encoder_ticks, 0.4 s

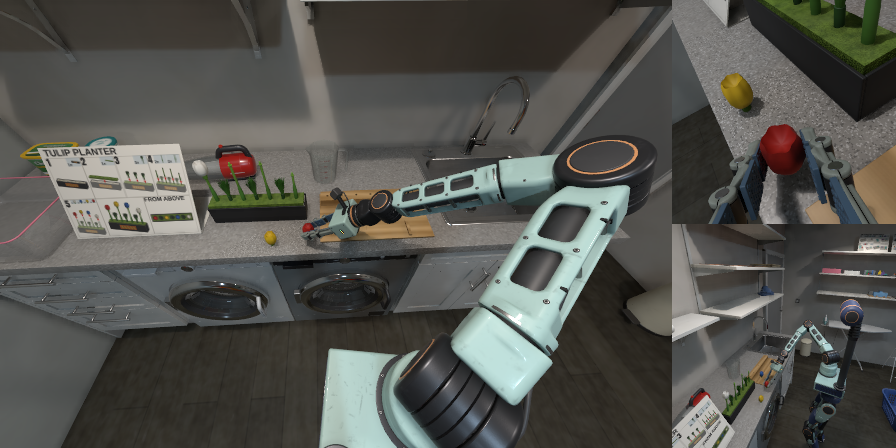R joints 44 63 62 125 -11 5 106, 455 266 64, 17 77 -62, 98 -21 0, 35. Torso joints 430. Base. Camera -4 142 652, 64 6 -77, 9 -100 0
2552,2769,2758,3475,1924,2106,3255,35,430,0,0,2048

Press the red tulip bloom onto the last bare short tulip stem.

2560,2758,2772,3478,1933,2116,3259,26,430,0,0,2048
